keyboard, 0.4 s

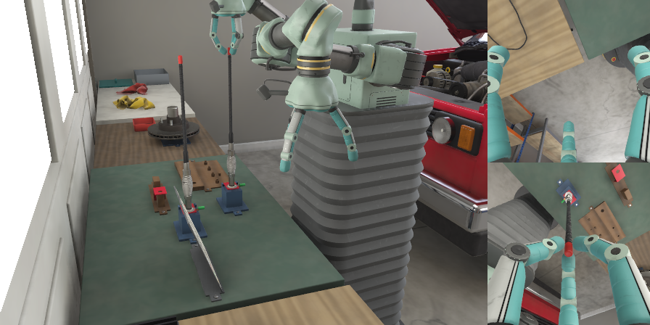R -41 126 1244, 0 100 0, -61 0 79, 13, tips 0 -15 146, 13 7 146, -13 7 146. L 125 272 773, 0 100 0, -36 0 93, 142, tips 0 82 147, 71 -41 147, -71 -41 147. Base. Camera 617, 0 35 94, 100 0 0

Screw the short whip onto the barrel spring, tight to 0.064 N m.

R> q48
